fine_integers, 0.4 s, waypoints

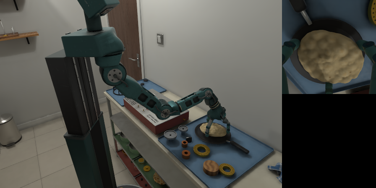R 571 243 55, 0 0 -100, -99 13 0, 130, tips 0 -75 153, 61 35 153, -64 37 153. Base. Camera 394 -732 789, -23 86 -46, 97 22 -7
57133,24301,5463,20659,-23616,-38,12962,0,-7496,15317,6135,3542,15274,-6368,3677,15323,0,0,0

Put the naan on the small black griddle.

57390,26347,4187,21066,-23250,-36,11532,0,-7174,15408,5561,3180,15447,-5835,3381,15461,0,0,6
